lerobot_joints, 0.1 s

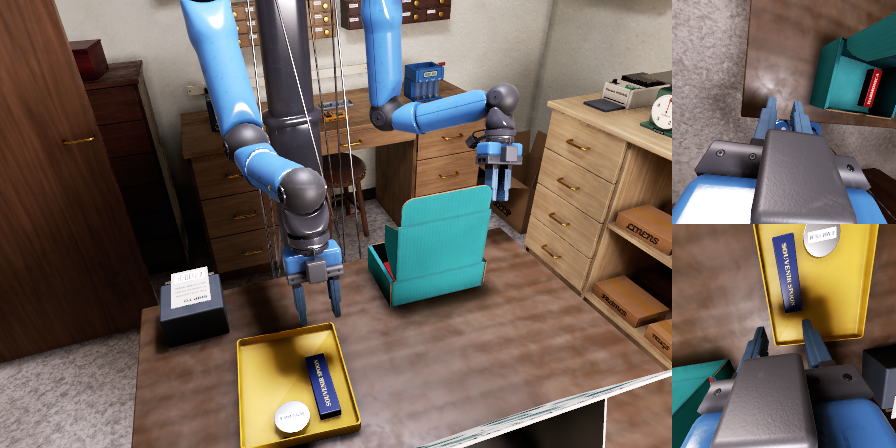R joints -7 24 79 -3 -90 11, 627 -161 971, 23 -2 -97, -9 -100 0, 50. L joints 34 -4 116 24 -97 -29, 436 346 989, 41 -21 -89, -6 -98 21, 22. Torso joints 804. Base. Camera 1208 -308 1536, -80 26 -54, 34 94 -5
{"right_j1.pos": -6.8, "right_j2.pos": 24.0, "right_j3.pos": 79.4, "right_j4.pos": -2.6, "right_j5.pos": -90.1, "right_j6.pos": 11.5, "right_grip.pos": 53, "left_j1.pos": 34.0, "left_j2.pos": -4.2, "left_j3.pos": 116.1, "left_j4.pos": 24.2, "left_j5.pos": -97.3, "left_j6.pos": -28.8, "left_grip.pos": 24, "t1.pos": 803.8, "forward.pos": 0.0, "left.pos": 0.0, "turn_left.pos": 0.0}

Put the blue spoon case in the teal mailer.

{"right_j1.pos": -4.7, "right_j2.pos": 31.4, "right_j3.pos": 63.4, "right_j4.pos": -2.3, "right_j5.pos": -82.2, "right_j6.pos": 9.7, "right_grip.pos": 53, "left_j1.pos": 34.0, "left_j2.pos": -4.2, "left_j3.pos": 116.1, "left_j4.pos": 24.3, "left_j5.pos": -97.3, "left_j6.pos": -28.9, "left_grip.pos": 24, "t1.pos": 803.8, "forward.pos": 0.0, "left.pos": -0.1, "turn_left.pos": 0.0}
